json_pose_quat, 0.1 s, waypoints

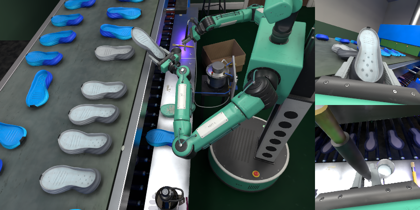R 602 -284 901, 73 29 -61, 39 -92 2, 15. L 627 94 1101, 90 -41 13, -42 -90 8, 69. Base. Camera 151 981 1920, 32 -53 -78, -92 -38 -11
{"right": {"position": [0.602, -0.284, 0.901], "rotation": [0.078, -0.880, -0.181, -0.432], "gripper": 0.015}, "left": {"position": [0.627, 0.094, 1.101], "rotation": [0.188, 0.650, -0.114, 0.728], "gripper": 0.069}, "base": [0.000, 0.000, 0.000]}

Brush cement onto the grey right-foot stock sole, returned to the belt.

{"right": {"position": [0.602, -0.285, 0.902], "rotation": [0.078, -0.879, -0.182, -0.434], "gripper": 0.000}, "left": {"position": [0.661, 0.132, 1.143], "rotation": [0.085, 0.674, -0.028, 0.733], "gripper": 0.064}}
